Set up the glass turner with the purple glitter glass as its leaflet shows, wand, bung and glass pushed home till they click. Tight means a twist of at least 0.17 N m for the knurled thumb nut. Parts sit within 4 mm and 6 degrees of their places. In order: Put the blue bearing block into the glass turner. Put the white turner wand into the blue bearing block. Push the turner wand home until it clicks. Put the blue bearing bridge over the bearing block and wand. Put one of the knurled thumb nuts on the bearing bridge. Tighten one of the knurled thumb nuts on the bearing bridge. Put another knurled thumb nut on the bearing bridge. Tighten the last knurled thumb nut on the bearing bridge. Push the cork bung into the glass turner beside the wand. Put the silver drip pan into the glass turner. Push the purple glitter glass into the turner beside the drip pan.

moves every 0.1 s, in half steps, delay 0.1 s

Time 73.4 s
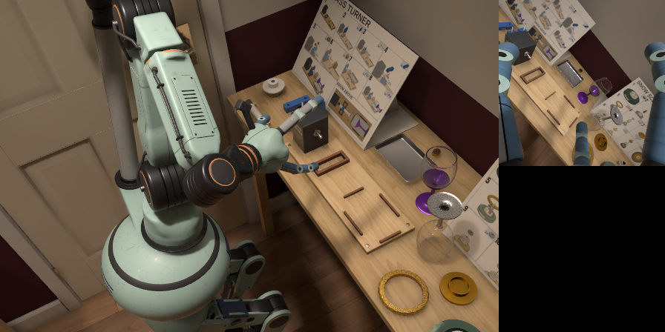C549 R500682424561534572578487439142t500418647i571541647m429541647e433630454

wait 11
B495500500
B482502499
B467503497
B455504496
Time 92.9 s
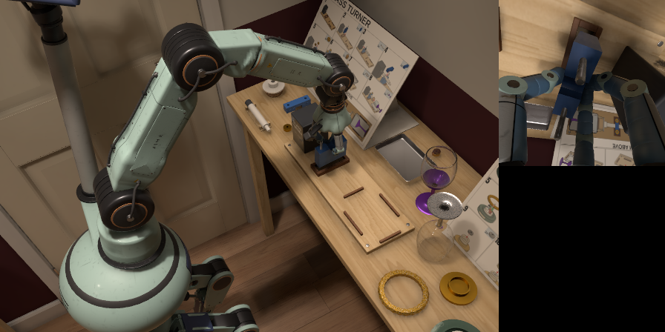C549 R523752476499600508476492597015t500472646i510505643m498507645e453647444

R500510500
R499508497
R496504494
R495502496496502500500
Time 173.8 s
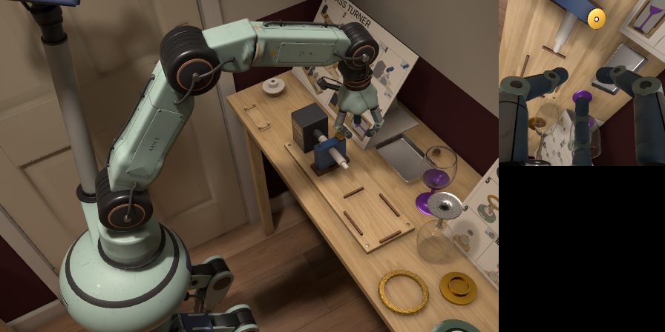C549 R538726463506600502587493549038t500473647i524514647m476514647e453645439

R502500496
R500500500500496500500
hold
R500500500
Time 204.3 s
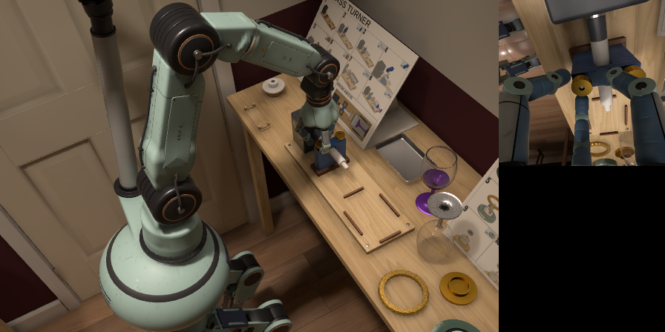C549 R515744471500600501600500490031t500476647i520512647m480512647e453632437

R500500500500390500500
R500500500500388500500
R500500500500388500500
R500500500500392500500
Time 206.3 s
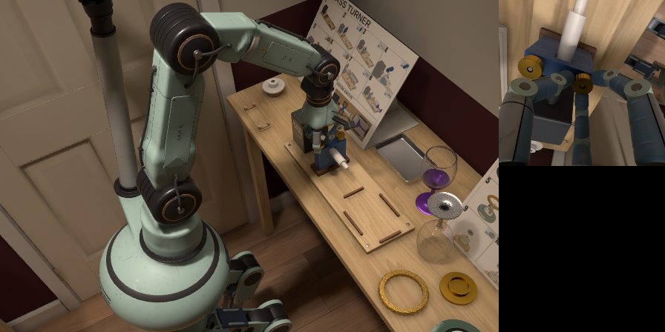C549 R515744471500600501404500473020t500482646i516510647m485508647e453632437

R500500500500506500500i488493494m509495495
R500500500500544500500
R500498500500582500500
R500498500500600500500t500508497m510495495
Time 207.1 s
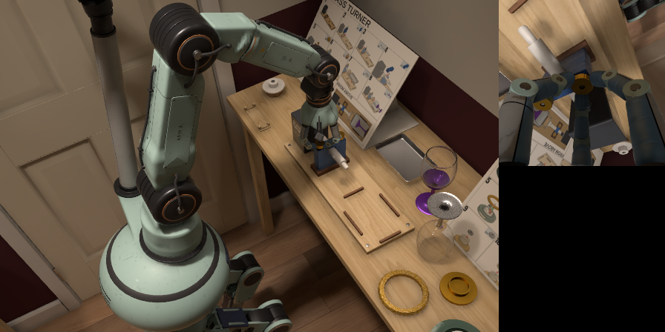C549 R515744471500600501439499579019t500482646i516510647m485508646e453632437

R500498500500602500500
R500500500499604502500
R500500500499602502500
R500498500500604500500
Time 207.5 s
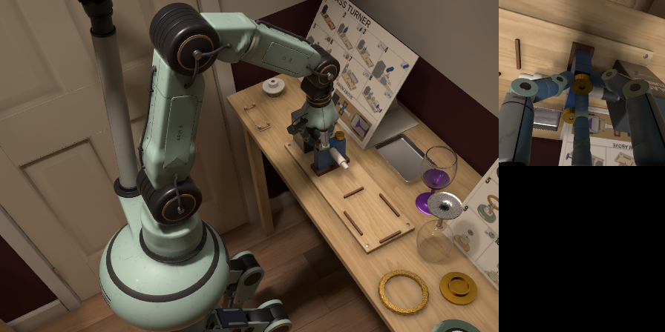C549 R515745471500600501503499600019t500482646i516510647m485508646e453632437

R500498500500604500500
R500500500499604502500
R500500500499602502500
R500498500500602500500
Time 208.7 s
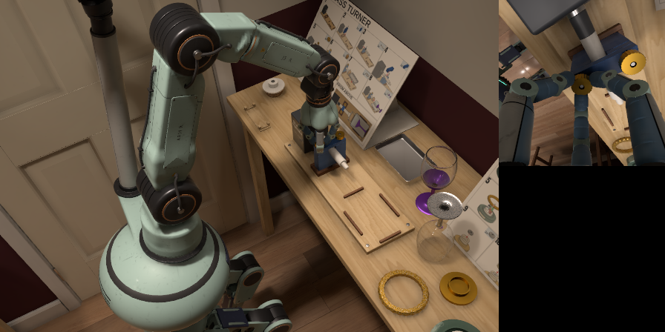C549 R515744471500600501570501429019t500482647i515510647m485508646e453632437

R502500501500602500500
R500498500499600502500
R500498500499602502500i487491492m514493493
R502500501500606500500
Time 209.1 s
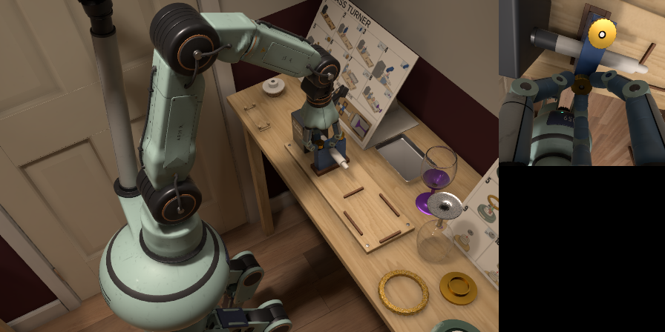C549 R515745471499600501491501400019t500482647i514510647m484508646e453632437

R500500500498602499500
R500498500498604499500
R502500501500594500500
R502500501500558500500
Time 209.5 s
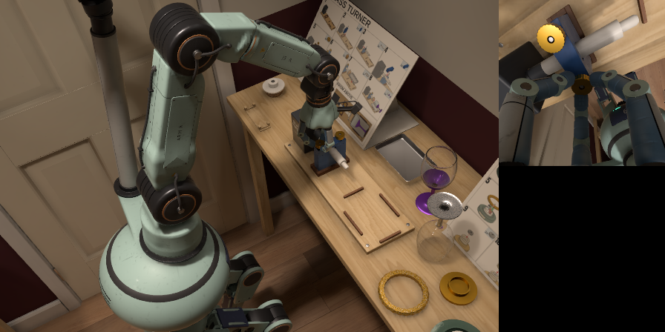C549 R515745471500600501428501431019t500483646i515510647m485508646e453632437

R500498500500520500500
hold
Rt500508496i488492494m512494494
Rt500506497i491494495m509496495
Rt500502499i497498499m503498499
R502500501500492500500t500499500i501500500m499500500
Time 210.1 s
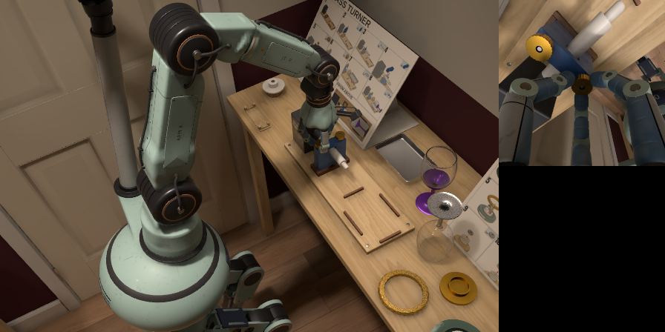C549 R515744471500600501425501434020t500482646i515510647m484508646e453632437

R502500501500454500500t500497500i503501500m497502500
R500500500500412500500t500495500i504502500m496502500
R500500500500394500500t500496500
R500500500500390500500m498502500
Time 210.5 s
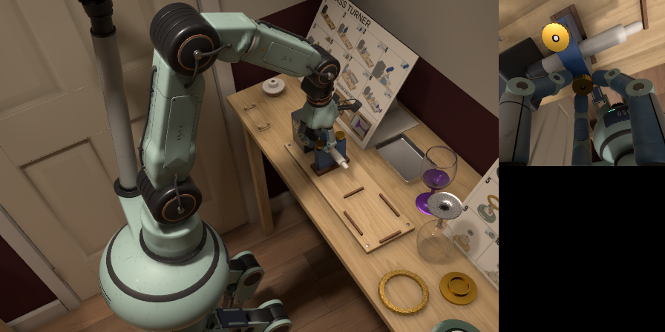C549 R515744471500600501471500404029t500477647i519512647m481510647e453632437

R500500500500392500500i501500500
R500500500500390500500
R500500500502390501500i501499499
R500500500502388501500
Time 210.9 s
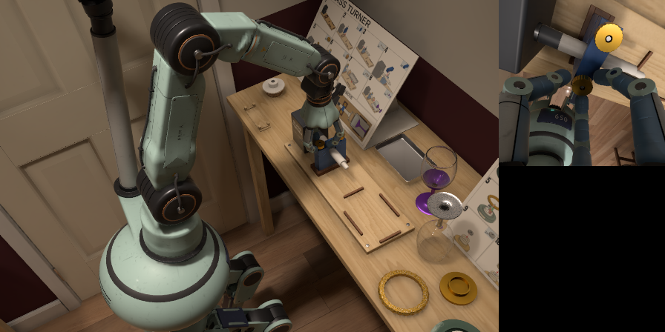C549 R515744471499600500551501414030t500477647i520512647m480511647e454632437

R500500500501390498500
R500500500501390498500
R498500499500390500500
R500500500500390500500
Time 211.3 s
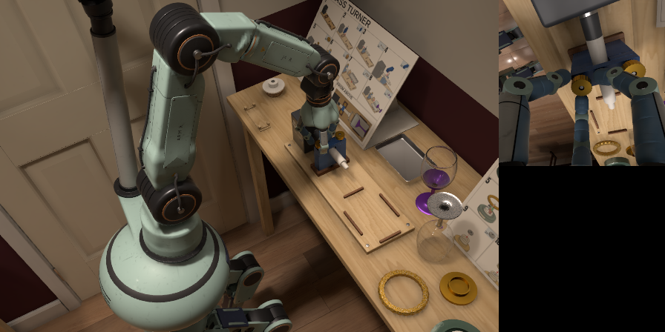C549 R515744471500600500598500480031t500477647i520512646m480511647e453632437

R500500500500390500500
R500500500500390500500
R500500500502390501500
R500500500502388501500
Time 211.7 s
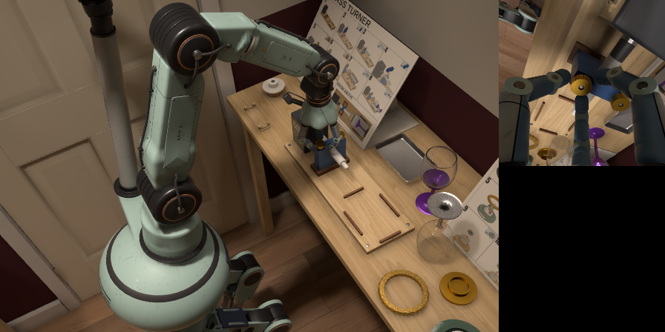C549 R515744471500600501574500568031t500477647i521512646m480511647e453632437

R500500500500390500500
R500500500501392498500
R500500500501390498500
R500500500500390500500
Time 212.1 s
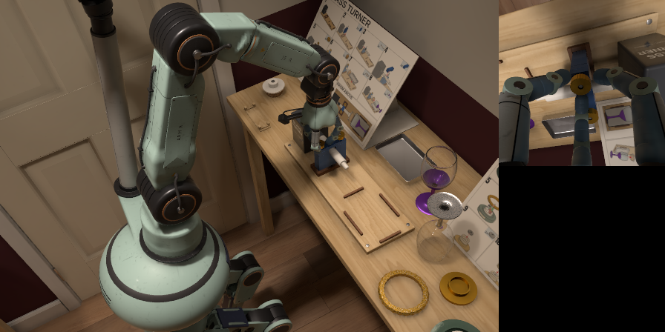C549 R515744471500600501500499600031t500477647i521512646m480511647e453632437

R500500500500390500500
R500500500500390500500
R500500500501390498500
R500500500501392498500
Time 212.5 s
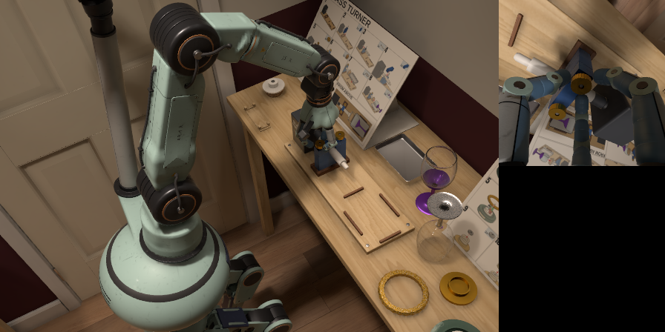C549 R515744471500600501426499568031t500477647i521512646m480511647e453632437

R500500500500390500500
R500500500500390500500t500505500i496498500m505498500
R500500500500388500500
R500500500501398498500t500505500m505497500
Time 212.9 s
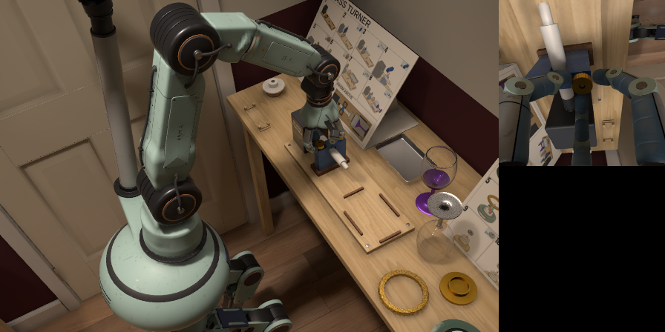C549 R515744471500600500400500491024t500481647i518510646m483510647e453632437

R500500500501436498500t500501500i496498500m505497500
R500500500500478500500t500499500i501500500m505497500
R500500500t500506497i494496497m507497496
Rt500515493i483490490m517490489
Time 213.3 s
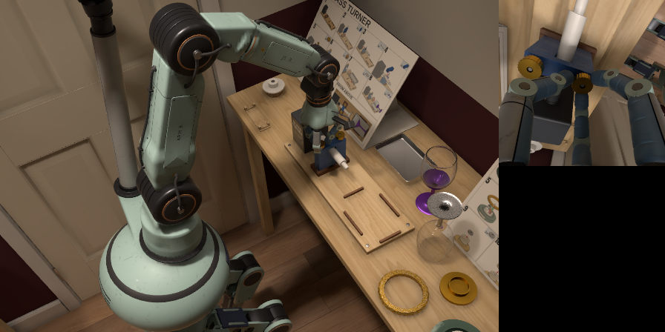C549 R515744471500600501404500472020t500482646i517510646m486508647e453632437

Rt500518491i479488487m520489486
Rt500516492
R500498500500508500500t500516492i479488488m520489487
R500498500500540500500i479488487m520488487
R500498500500576500500t500517492i478487487
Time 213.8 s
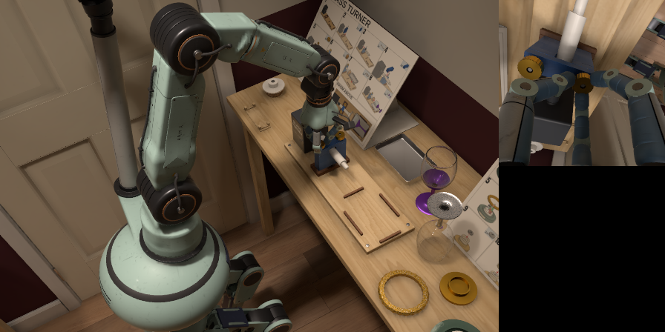C549 R515745471500600501401500485018t500483646i517510646m487508646e453632437

R500500500500592500500t500518490i476487485m522487485
R500500500500594500500t500520489i474486483m524486483
R500498500499592502500t500522488i472485481m526485481
R500498500499594502500
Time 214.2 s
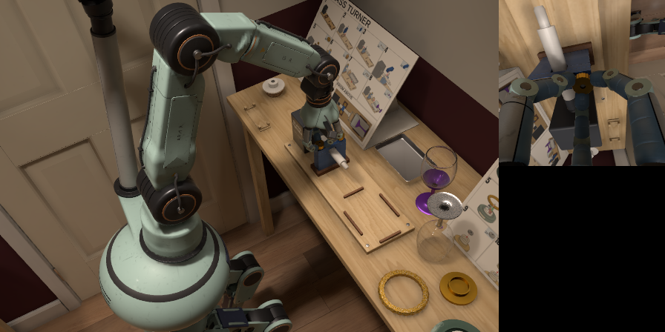C549 R515745471500600501415499553018t500483646i516510646m487508646e453632437

R500498500500594500500
R498498499500592500500
R498498499500594500500
R500498500499594502500
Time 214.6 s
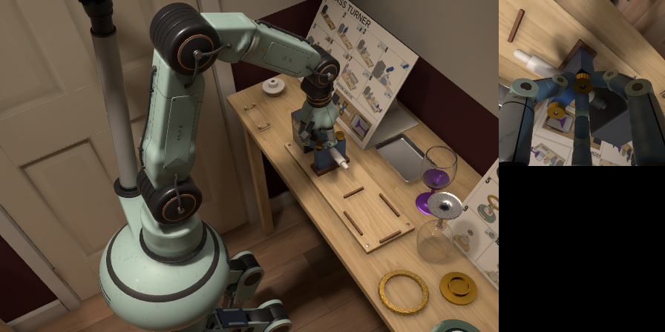C549 R515745471500600501461499592018t500484646i516510646m487508646e453632437

R500498500499594502500
R498498499500594500500
R497498501500594500500
R499498502500586500500
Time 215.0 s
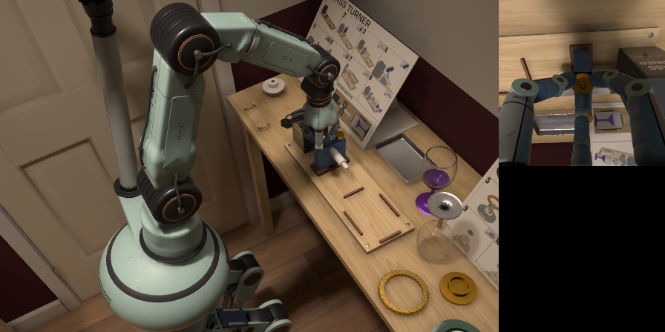C549 R515745471500600501531499595018t500484646i516510646m487508646e453632437

R500498500500554500500
hold
hold
hold
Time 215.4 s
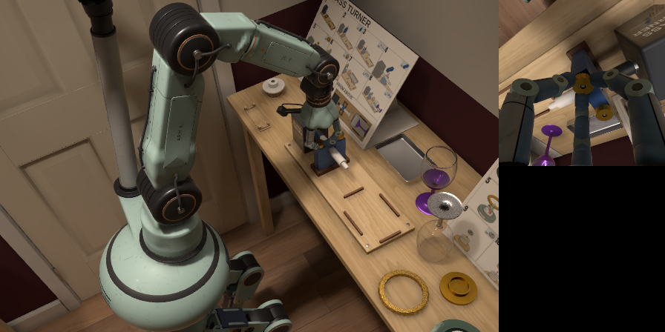C549 R515745471500600500560500580018t500484646i516510646m487508646e453632437

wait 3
R499496502
hold
hold
R500498500500518500500
R500498500500536500500
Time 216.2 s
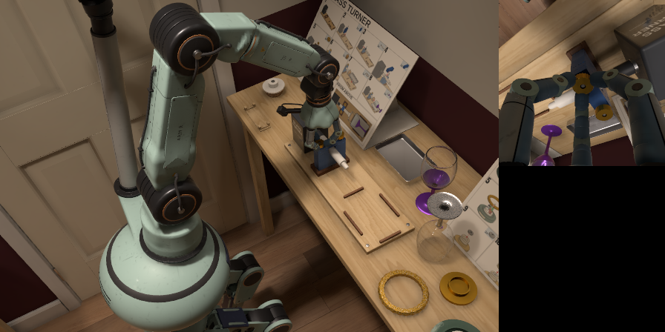C549 R515745471500600500567500574018t500484646i516510646m487508646e453632437

R500498500500542500500
R499498502500542500500
R499498502502542501500
R500498500502542501500
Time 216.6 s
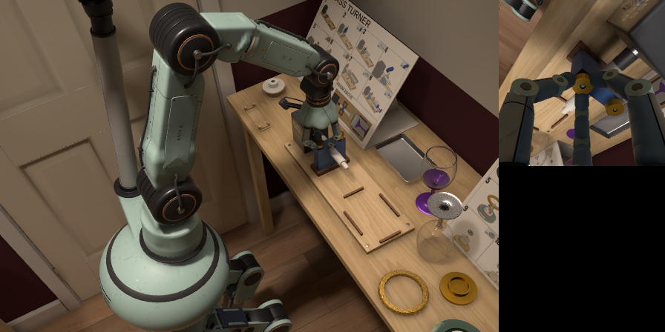C549 R515745471500600500585500553018t500483646i516510646m487508646e453632437

R502498501500542500500
R501498503500542500500
R501498503500542500500
R502498501500542500500
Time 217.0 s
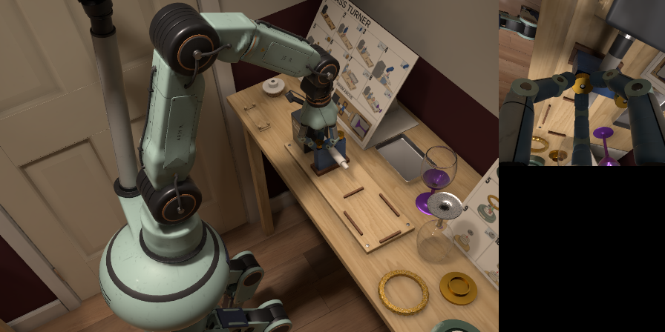C549 R515745471500600500597500523018t500483646i516510646m486507646e453632437

R502498501500542500500
R502498501500540500500t500522487i472485481m526486482
R502498501500542500500
R502498501500542500500
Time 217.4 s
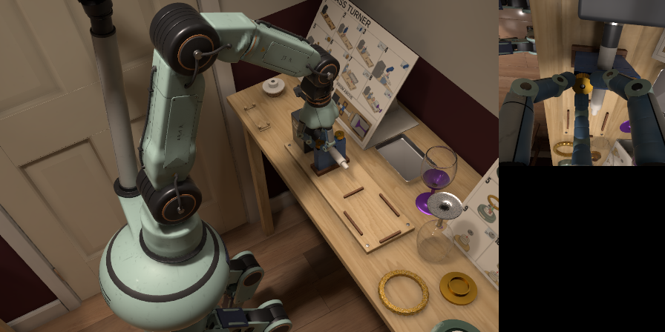C549 R515745471500600500600500492018t500483646i515510646m486507646e453632437

R502496501500542500500
R502498501500542500500
R502498501501542498500
R501498503501540498500
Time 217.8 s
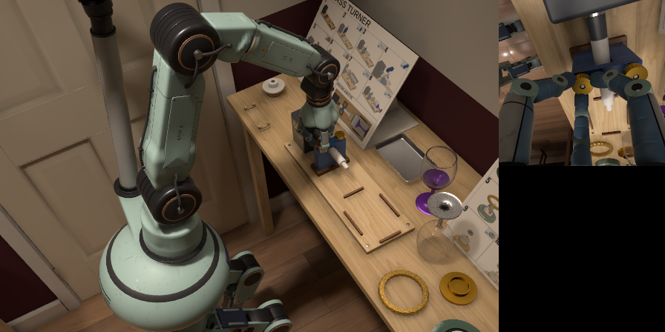C549 R515745471500600500590500457018t500483646i515510646m486508646e453632437

R501498503500540500500
R504498502500542500500
R502498501500542500500
R502496501500540500500
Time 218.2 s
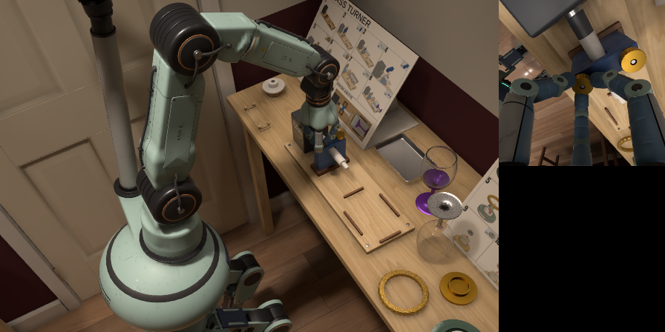C549 R514745471499600500573500431018t500484646i515510646m486508646e453632437

R502498501500542500500
R502498501500542500500
R502496501500542500500
R504498502500542500500
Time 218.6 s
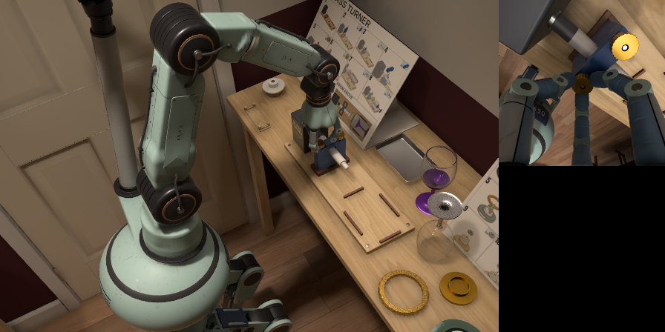C549 R514745471499600500551501414018t500484646i516510646m487508646e453632437

R504498502501542498500
R502496501501540498500
R502498501500532500500
R504498500500520500500
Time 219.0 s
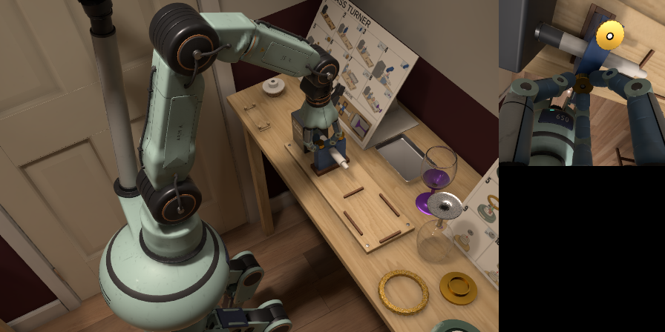C549 R514745471499600500523500403018t500484645i517509646m487510646e453632437

R500500500500492500500i471488481
hold
hold
hold
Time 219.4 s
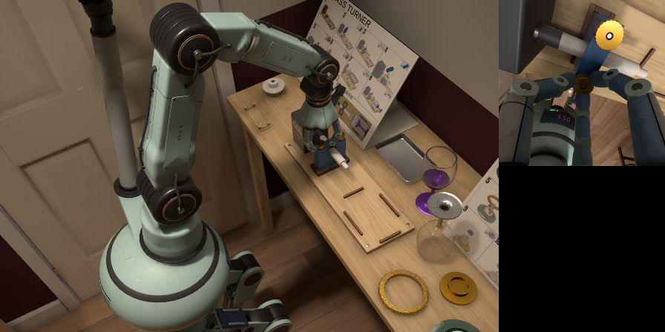C549 R514745471499600500529500404018t500484645i516510646m487509646e453632437

Rm525483482
R502500501500510500500
R500498500500530500500
R500498500500536500500
R502500501500522500500i470488480m524482482
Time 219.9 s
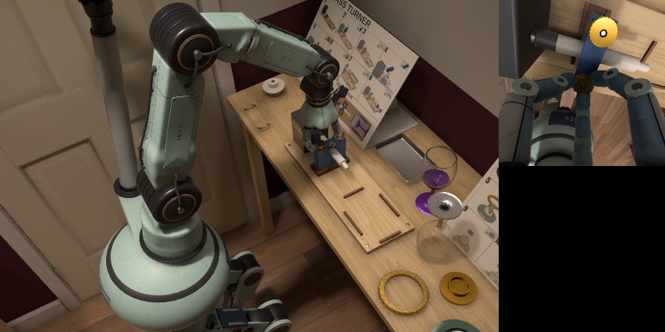C549 R514745471499600500512500401018t500484645i517509646m488510646e453632437

hold
hold
R500498500500512500500
R500498500500522500500i469489480m523481482
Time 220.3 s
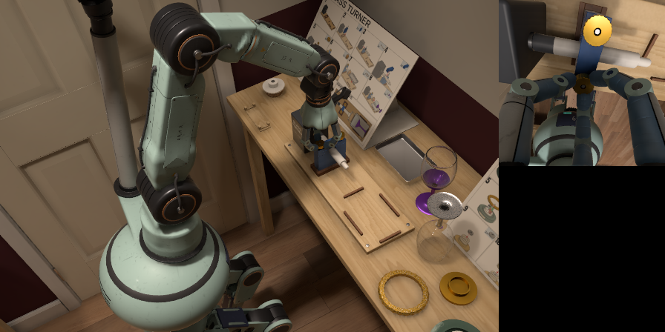C549 R514745471499600500506500400018t500484645i517509646m488510646e453632437

R500500500500518500500
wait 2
Rt500516491i475492486m519486487
Rt500506498i491497497m506494497
Rt500499500i501500500m499500500
Rt500497500i502501500m497501500
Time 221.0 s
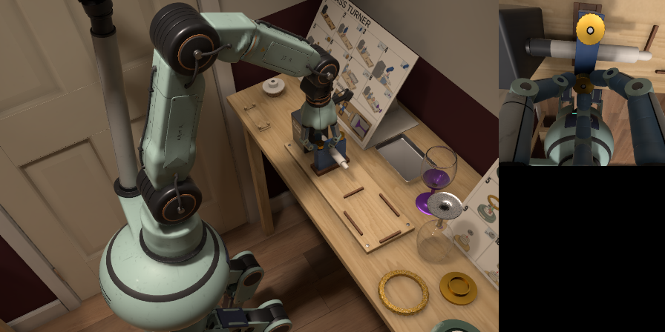C549 R514745471499600500499500400020t500483646i518509647m487511647e453632437

R502500501t500495500i503503500m496502500
Rt500491500i506505500m491504500
Ri504504500m490503499
Ri502502500m493501500
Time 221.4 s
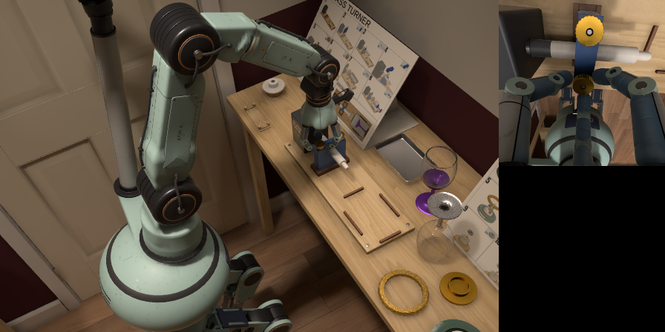C549 R515745471499600500498500400033t500476646i522512646m481513647e453632437

Rt500499501m497500500
hold
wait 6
R500502500
hold
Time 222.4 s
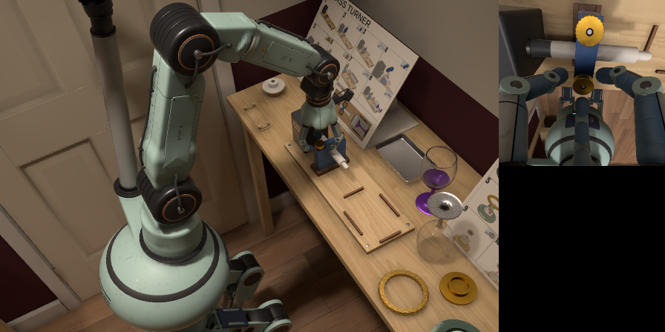C549 R515745471499600500498500400038t500473647i523514646m476514646e453632437

hold
hold
R500482500
R499462502501498498500
R493450515503492497500
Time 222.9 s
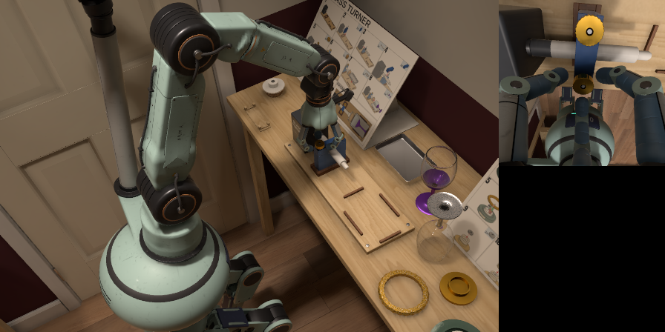C549 R515742471499600500498500400038t500473647i523514646m476514646e451631436

R485448533506480496500
R476464566512462492500
R467480595519444487500t500494500i505503500m496502500
R461488608522436481500t500483500i514508500m486508500
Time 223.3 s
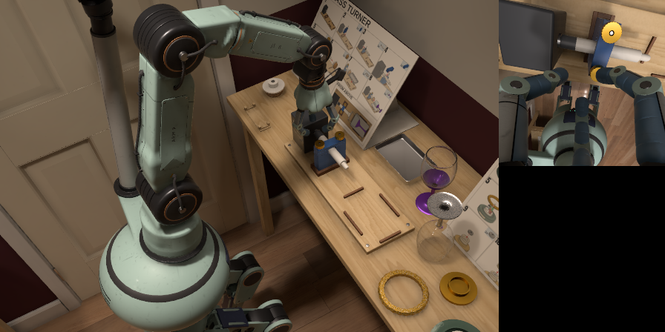C549 R511733482504600508520507402038t500473647i523514646m476514646e446629434

R458490610521432479500
R455500611519430478500
R455510611515430476500m496502500
R455524607512430475500i502501500
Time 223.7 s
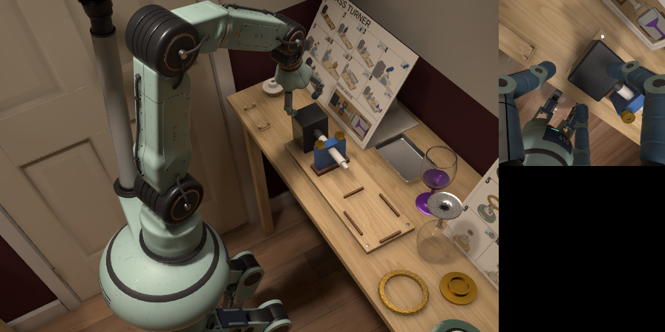C549 R502732507512596525567511426069t500457647i536521647m463521646e445629435

R457536603508432473500
R457550602504434473500
R459558598503436475500
R461562594503440475500
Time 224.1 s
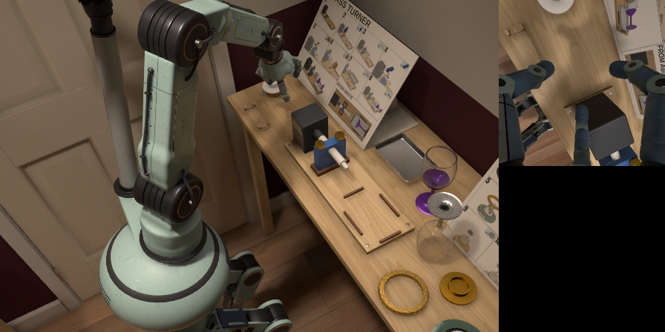C549 R493740529516593534595496468071t500457647i537522647m462522647e451633447

R462558586503446475500
R466546574503454479500
R473536563506460483500
R487532542505476489500
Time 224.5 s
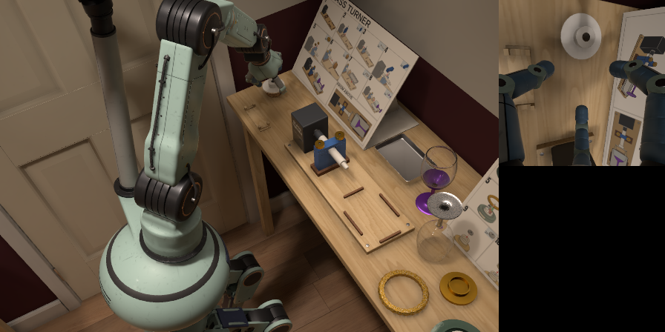C549 R486752549517589542597478508071t500457647i538522647m462522647e454639461

R498528523
R502518510
hold
hold
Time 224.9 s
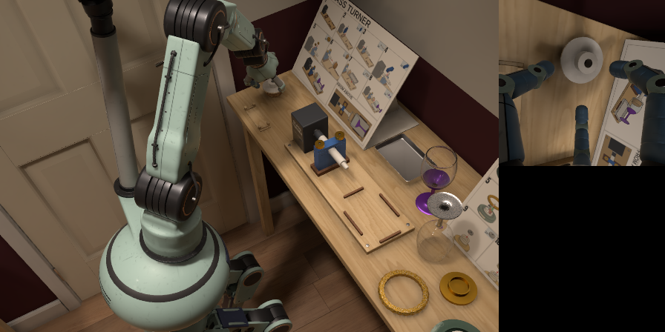C549 R486756552517588544597476511071t500457647i538522647m462522647e455641464

hold
R500512504
R499526511
R500540515500498500500
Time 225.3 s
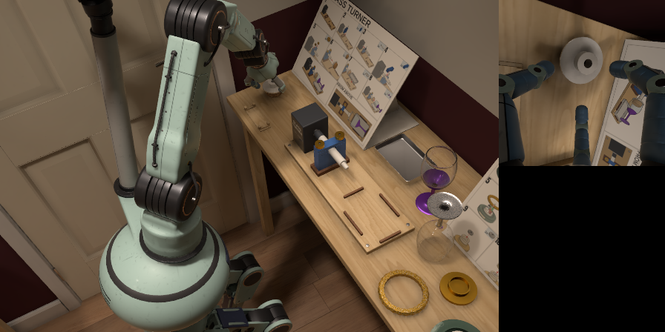C549 R486758553517588544597476511071t500457647i538522647m462522647e456643467

R502544519
R505538518
R505530513
R503518508
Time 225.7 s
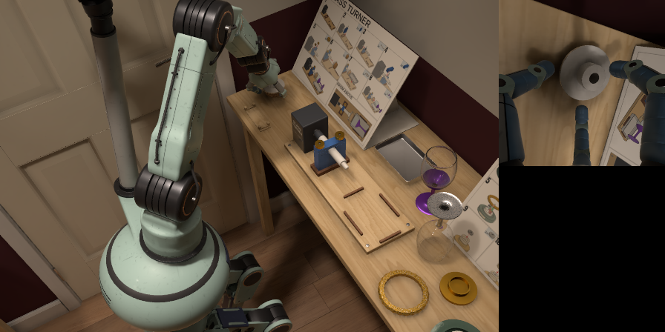C549 R486766556516588544596476512071t500457647i538522647m462522647e458648473

R502510505
hold
hold
Rt500505500i496497500m504498500
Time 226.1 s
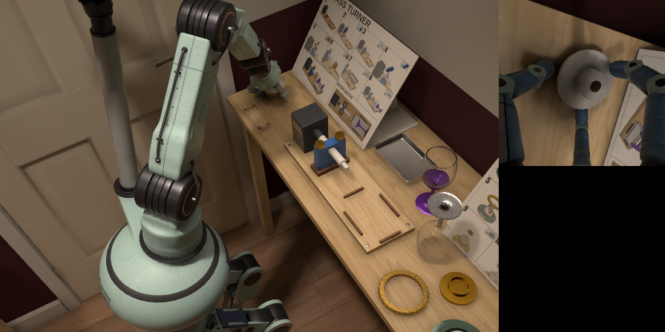C549 R487768557516588544596476512071t500457647i537522647m462522647e459649474

hold
Rt500505500i496498500m504498500
Rt500506500i496498500m504498500
Rt500506500i496498500m504497500
